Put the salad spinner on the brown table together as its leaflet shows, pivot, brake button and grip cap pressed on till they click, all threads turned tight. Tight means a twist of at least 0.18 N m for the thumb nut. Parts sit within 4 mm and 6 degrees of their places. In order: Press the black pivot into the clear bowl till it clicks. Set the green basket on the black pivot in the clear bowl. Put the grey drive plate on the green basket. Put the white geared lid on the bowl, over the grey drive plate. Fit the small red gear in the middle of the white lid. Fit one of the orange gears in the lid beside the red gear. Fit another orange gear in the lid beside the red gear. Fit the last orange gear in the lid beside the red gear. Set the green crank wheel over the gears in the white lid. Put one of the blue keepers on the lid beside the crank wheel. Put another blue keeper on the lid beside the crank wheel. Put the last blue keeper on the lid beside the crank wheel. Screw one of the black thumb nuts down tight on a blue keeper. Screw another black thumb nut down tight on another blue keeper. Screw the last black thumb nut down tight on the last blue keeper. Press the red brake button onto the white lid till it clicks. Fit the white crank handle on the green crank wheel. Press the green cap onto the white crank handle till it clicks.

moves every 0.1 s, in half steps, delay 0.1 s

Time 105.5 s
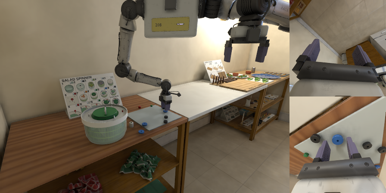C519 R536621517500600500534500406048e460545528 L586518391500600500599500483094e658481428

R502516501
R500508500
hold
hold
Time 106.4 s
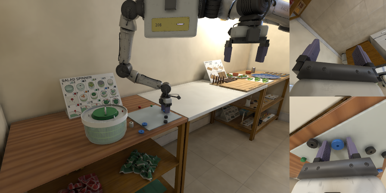C519 R536623517500600500534500406033e461545528 L586518391500600500599500483094e658481428

R500500500500500500467
hold
hold
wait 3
R497474498e488498497
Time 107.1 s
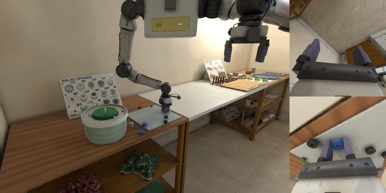C519 R536623517500600500534500406032e461545528 L586518391500600500599500483094e658481428

R488450492e473496496
R464438475e452490492
R440438460e432484486
R422444447e423478479
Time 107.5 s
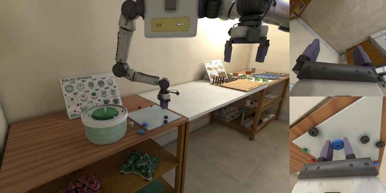C519 R529611512500600500534500406032e451543526 L587518391500600500599500483094e658481428

R416452443e420474475
R415456440e421468473
R415456440e424464473
R415456440e424460473
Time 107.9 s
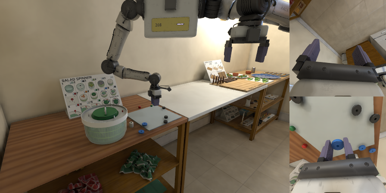C519 R509600498500600500534500406032e434536521 L586518391500600500599500483094e658481428

R414456442e427456472
R414456442e429452473
R415458440e431448473
R413464439
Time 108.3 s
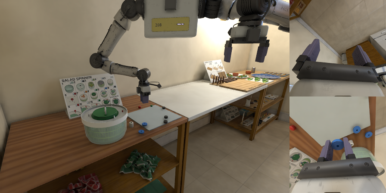C519 R490590486500600500534500406032e418526515 L586518391500600500599500483094e658481428

R413470439
R411476439
R409480438
R409486435
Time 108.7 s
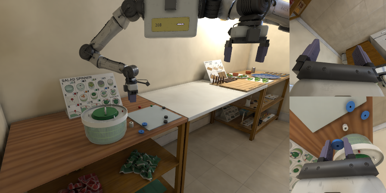C519 R470585472500600500534500406032e405513511 L586518391500600500599500483094e658481428

R410490437
R410490437e465446481
R407490437
R407490437
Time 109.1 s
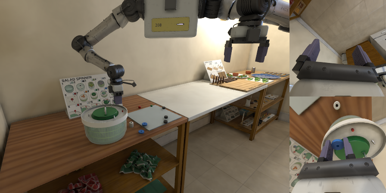C519 R451583458500600500534500406032e398501508 L586518391500600500599500483094e658481428

R409490438
R410490437
R412490438
R421490446
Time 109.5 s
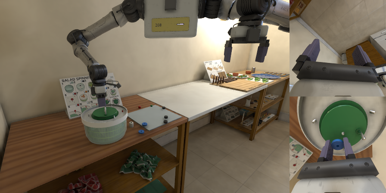C519 R434581446500600500534500406032e394494505 L586518391500600500599500483094e658481428

R434492455
R454496469
R473498479
R488500492
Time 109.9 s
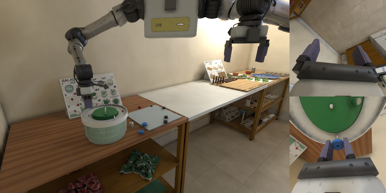C519 R423580439500600500534500406032e394493503 L586518391500600500599500483094e658481428

R497500498
hold
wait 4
R499518504502498501500
R497536508
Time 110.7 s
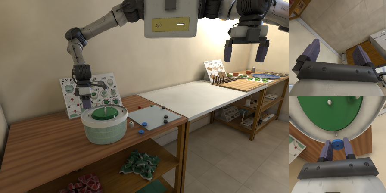C519 R422581439500600500535500406032e394494503 L586518391500600500599500483094e658481428

R497538508
R499532504
R500530500
R500528500
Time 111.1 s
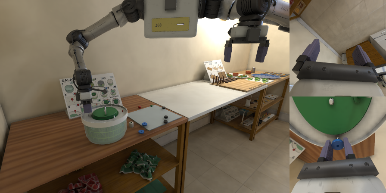C519 R422588440500600501535501406032e396498502 L586518391500600500599500483094e658481428

R500524500
R500520500
hold
hold
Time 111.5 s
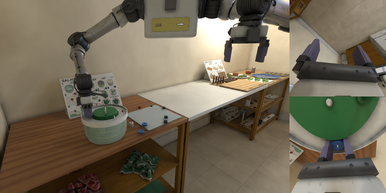C519 R422593440500600500535501406032e397500502 L586518391500600500599500483094e658481428

R500502500500500500510
R500502500500500500508
hold
hold
hold
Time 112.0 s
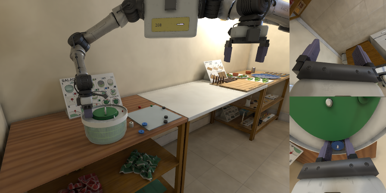C519 R422593440500600500535501406042e398500502 L586518391500600500599500483094e658481428

hold
hold
hold
R502478501
R508454503500500500508e484468506
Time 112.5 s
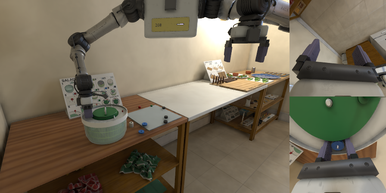C519 R422592440500600500535501406040e397499502 L587518391500600500599500483094e658481428

R527440511500490500500
R553440519500480500500
R576454530500474500500
R590470535500470500500
